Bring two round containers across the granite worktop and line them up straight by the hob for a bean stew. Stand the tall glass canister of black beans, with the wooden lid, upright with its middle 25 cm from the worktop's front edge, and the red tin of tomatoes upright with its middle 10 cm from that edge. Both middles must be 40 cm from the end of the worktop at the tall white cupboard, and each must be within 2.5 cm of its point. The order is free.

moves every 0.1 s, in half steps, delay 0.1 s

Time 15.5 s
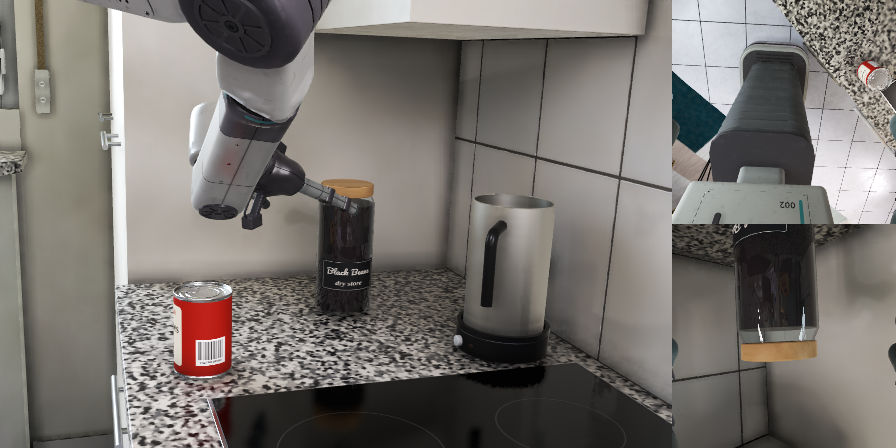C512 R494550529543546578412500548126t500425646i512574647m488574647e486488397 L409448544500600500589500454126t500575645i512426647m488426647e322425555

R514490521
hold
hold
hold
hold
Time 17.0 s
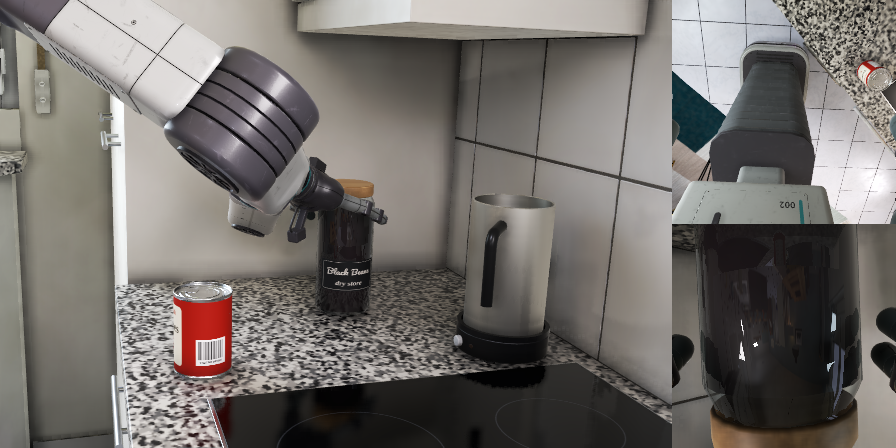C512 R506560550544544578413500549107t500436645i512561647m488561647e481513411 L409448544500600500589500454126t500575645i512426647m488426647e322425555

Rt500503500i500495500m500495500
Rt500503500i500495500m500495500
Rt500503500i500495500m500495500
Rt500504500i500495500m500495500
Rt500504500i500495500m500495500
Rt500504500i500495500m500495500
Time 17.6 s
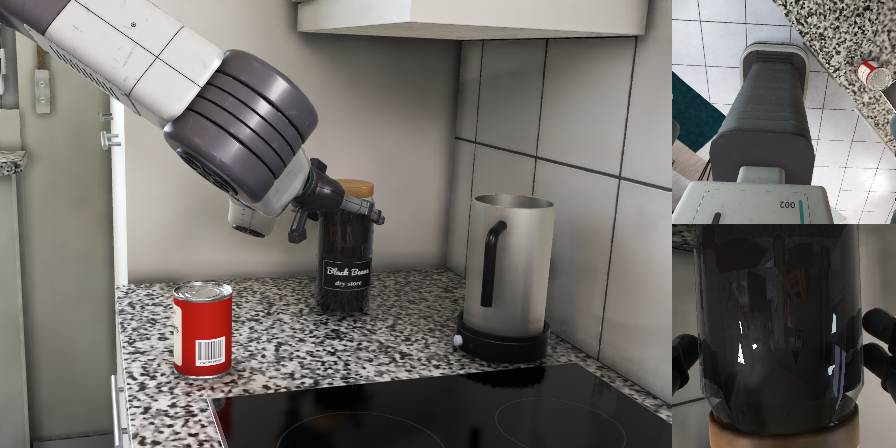C512 R506560550544544578413500549094t500442646i512553647m488553647e481513411 L409448544500600500589500454126t500575645i512426647m488426647e322425555

Rt500504500i500495500m500495500
Rt500504500i500495500m500495500
Rt500504500i500499500m500499500
Rt500502500
Rt500511500i500491500m500491500
Rt500522499i500482499m500482499
Rt500531497i500474498m500474498
hold
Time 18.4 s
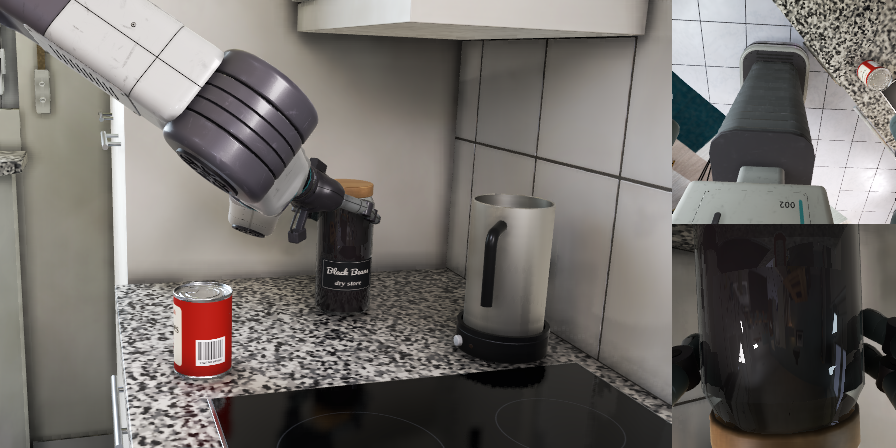C512 R506560550544544578413500549083t500448645i512549646m488549646e481513411 L409448544500600500589500454126t500575645i512426647m488426647e322425555

Rt500531496i500473497m500473497
R498496498
R498488498
R498478498
R498464498
R496450499502500498500
R494458499
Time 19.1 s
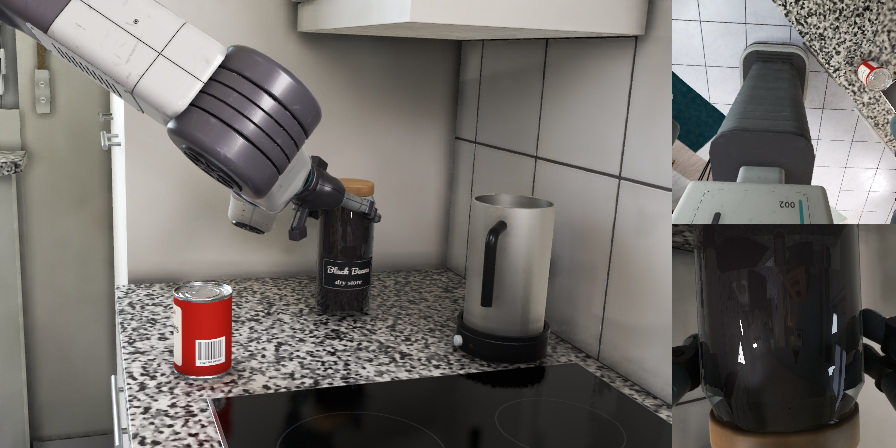C512 R507557549544545578413500549083t500448645i512548646m488549646e482511410 L409448544500600500589500454126t500575645i512426647m488426647e322425555

R492472498
hold
hold
hold
hold
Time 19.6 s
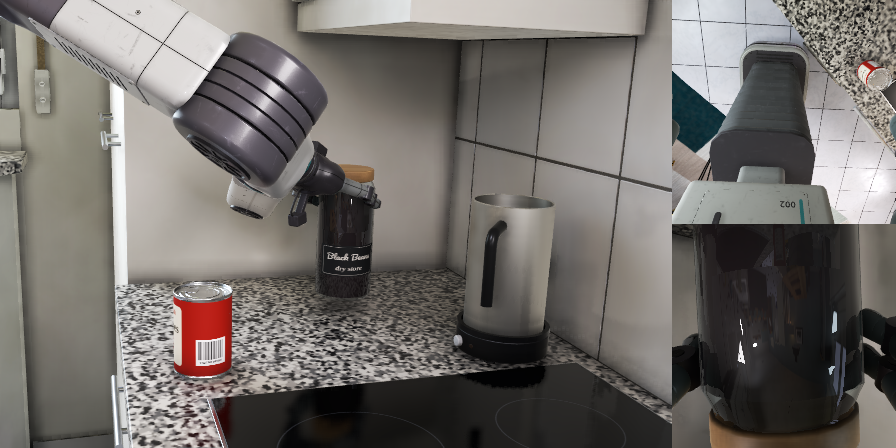C512 R506553550544544578413500549083t500448645i512548646m488549646e483510410 L409448544500600500589500454126t500575645i512426647m488426647e322425555

R496490497
hold
R494488497
hold
hold
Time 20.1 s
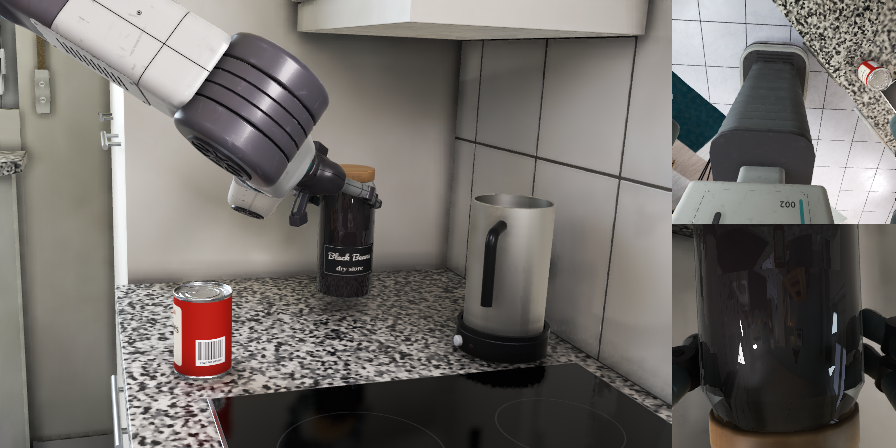C512 R506553550544544578413500549083t500448645i512548646m488549646e483510410 L409448544500600500589500454126t500575645i512426647m488426647e322425556

hold
R493490482
R489486463
R484482436
R479480417
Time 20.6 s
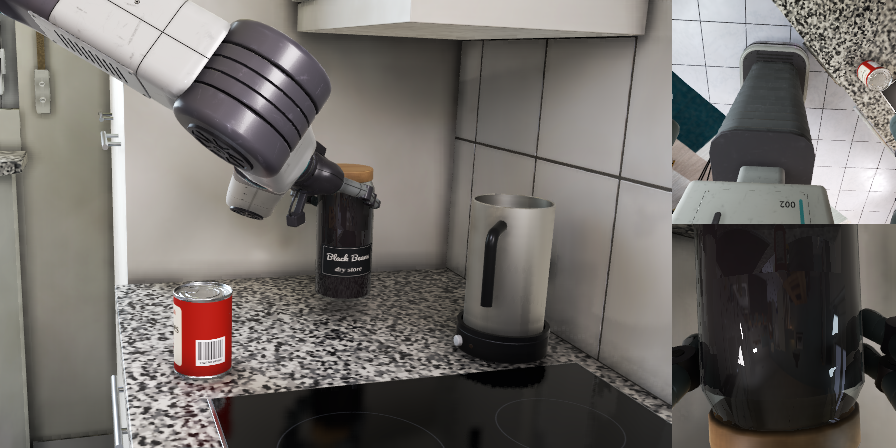C512 R505552543544544578413500549083t500448645i512548646m488549646e484504405 L409448544500600499589500454126t500575645i512426647m488426647e322425556

R478482400
R476482392498502500500
R476486392
R476490390e513316517
R480498392e497356518
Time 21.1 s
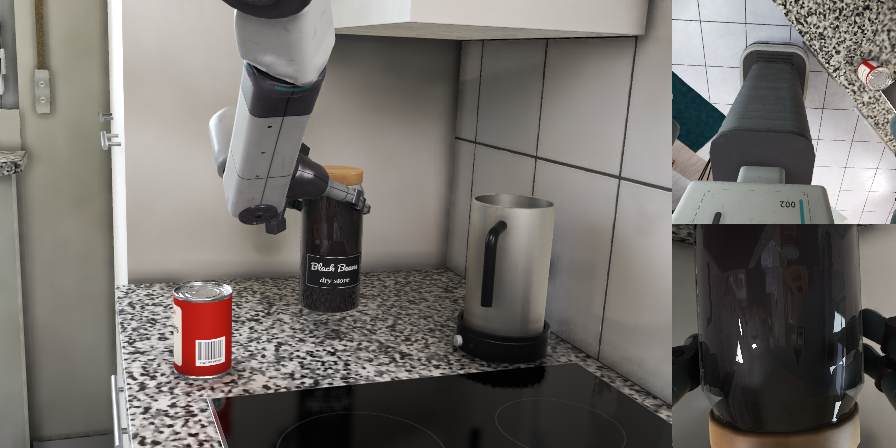C512 R499550516544545578413500549083t500448645i512548646m488549646e488466398 L409448543500600500589500454126t500575645i512426647m488426647e322425556

R484504393500500500500e488392510
R488514404
R492518423498502500500
R496522448
R496524469
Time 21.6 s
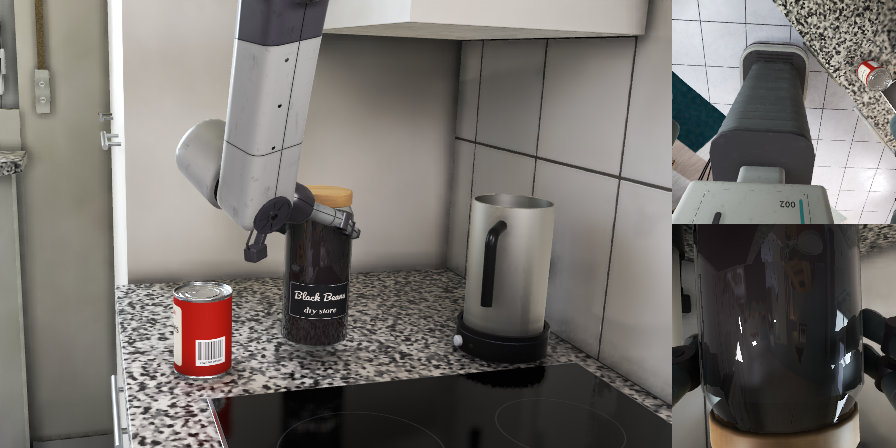C512 R496555496544545577413500550083t500448645i512548646m488549646e486451399 L409448543500600500589500454126t500575645i512426647m488426647e322425555

R497518485
R495512493500500500500
R496502497
hold
hold
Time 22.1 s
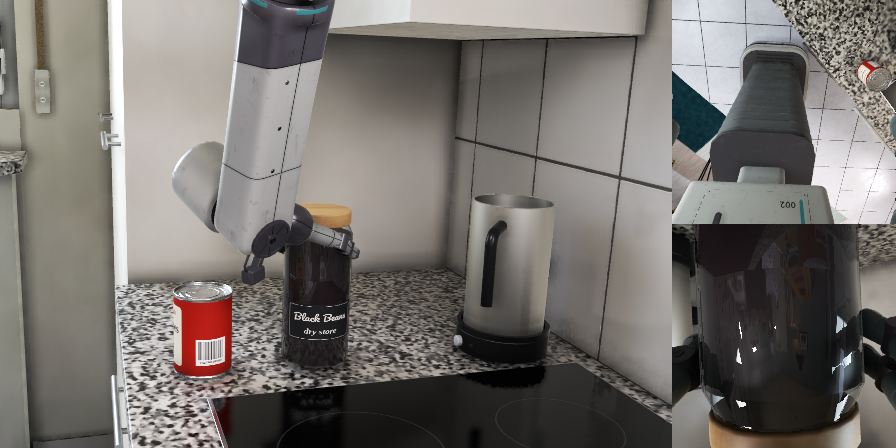C512 R496559494544546577413500550083t500448645i512548646m488549646e487455399 L409448544500600500589500454126t500575645i512426647m488426647e322425556

hold
R498496500t500524499i500480499m500480499
Rt500508500i500493500m500493500
R496494497t500499500i500501500m500501500
Rt500499500i500501500m500501500
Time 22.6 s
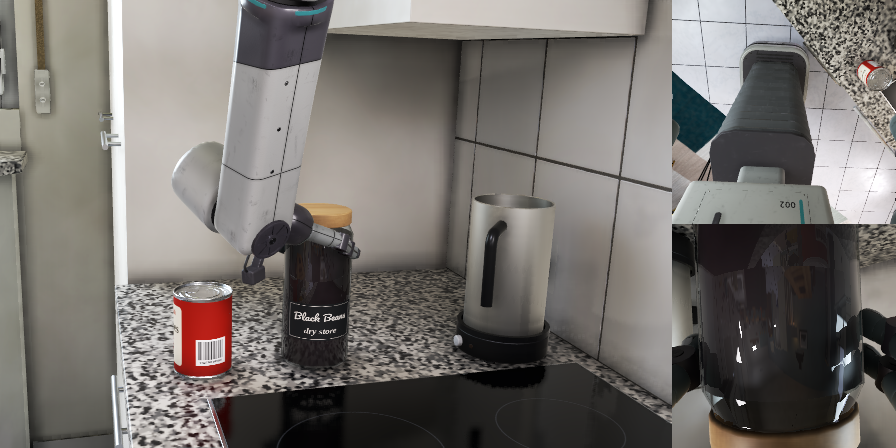C512 R496559494544545577413500550086t500447645i512549646m488550646e487455399 L409448544500600500589500454126t500575645i512426647m488426647e322425556

Rt500498500i500502500m500502500
R496496497t500498500i500502500m500502500
R492492488t500495500i500505500m500505500
R484486475t500491500i500510500m500510500
R472476454t500490500i500514500m500514500
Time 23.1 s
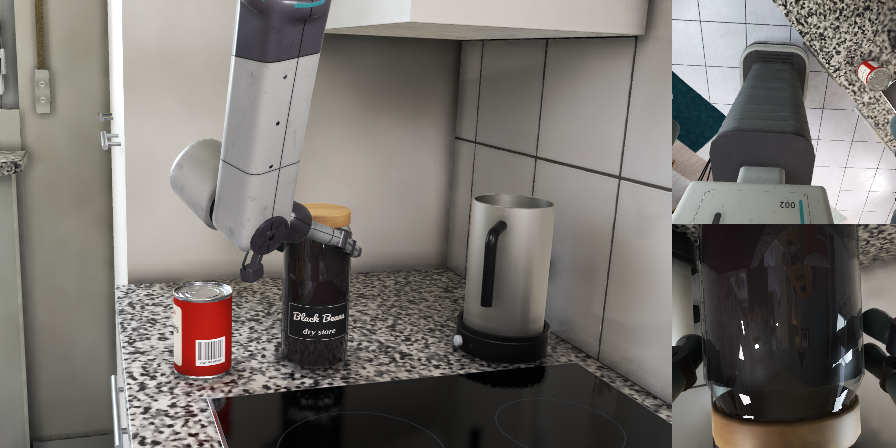C512 R496558492544545577413500550097t500441645i512555647m488556647e486452399 L409448544500600500589500454126t500575645i512426647m488426647e322425555

R461466438t500485500i500516500m500515500
R453456426t500487500i500514500m500514500
R452454422e477426522
R459462435t500496500e482442521
R471472452t500499500
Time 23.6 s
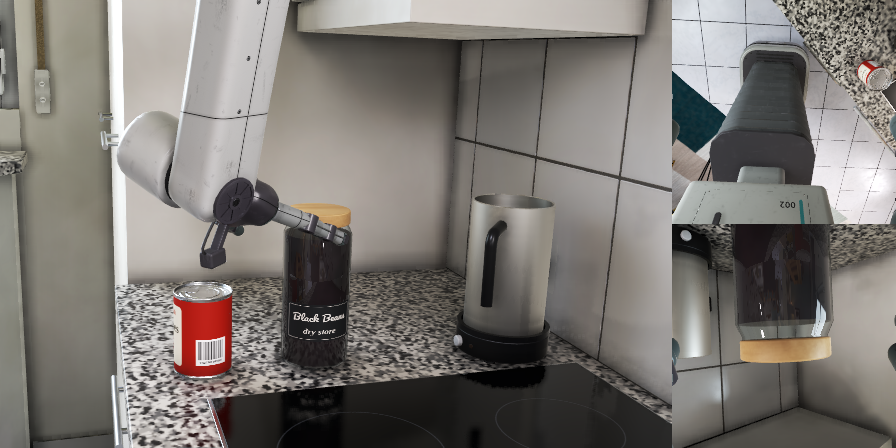C512 R484548473544546577413500550126t500425645i512574647m488574646e481434404 L408448544500600500589500454126t500575645i512426647m488426647e322425556

R484484477
hold
hold
hold
hold
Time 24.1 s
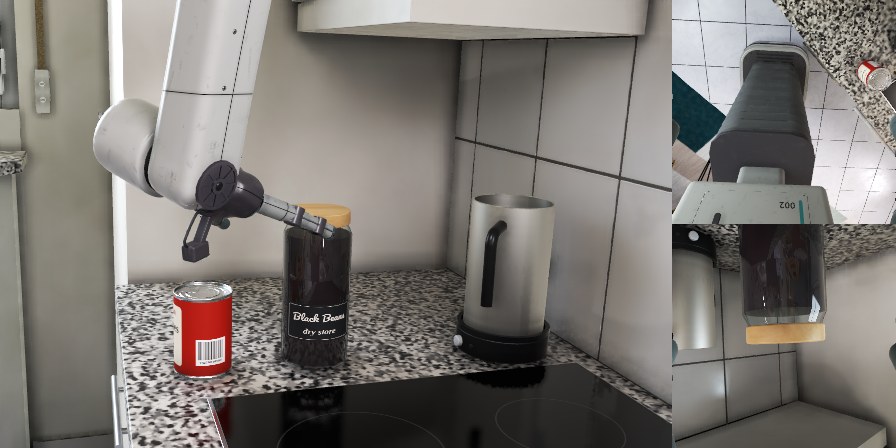C512 R484547472544546577413500550126t500425645i512574647m488574647e480432404 L409448544500600500589500454126t500575645i512426647m488426647e322425555

hold
R494498499
hold
hold
hold
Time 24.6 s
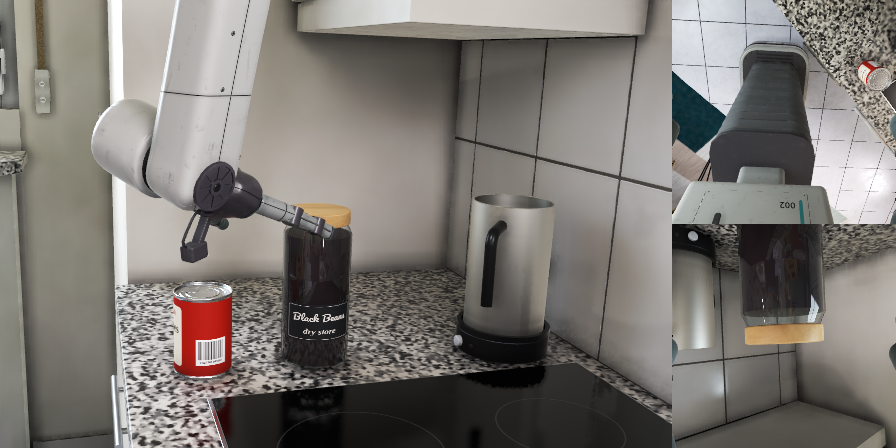C512 R483547472544545577413500550126t500425645i512574647m488574647e480432404 L409448544500600500589500454126t500575645i512426647m488426647e322425556

hold
hold
hold
hold
hold
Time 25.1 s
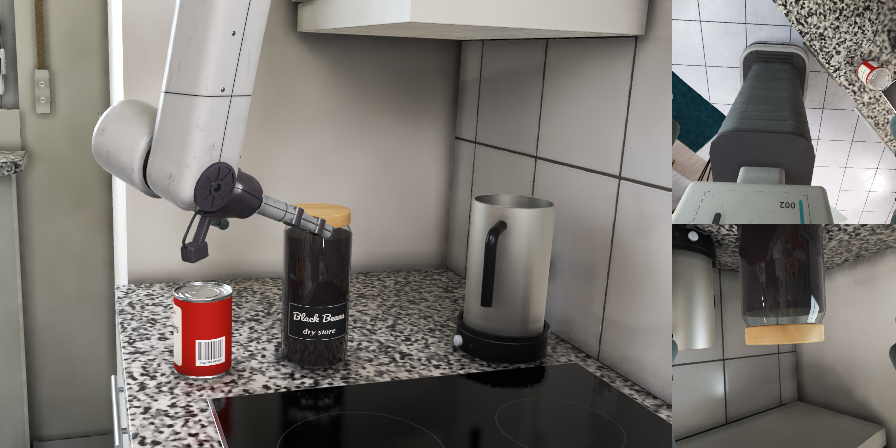C512 R483547472544545577413500550126t500425645i512574647m488574647e480432404 L409448544500600500589500454126t500575645i512426647m488426647e322425556

hold
hold
hold
hold
hold
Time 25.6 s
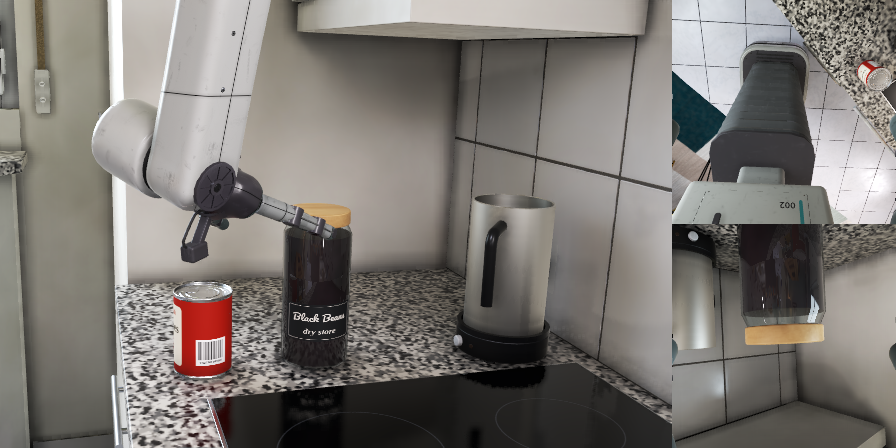C512 R483547472544546577413500550126t500425645i512574647m488574647e480432404 L409448544500600500589500454126t500575645i512426647m488426647e322425556

done
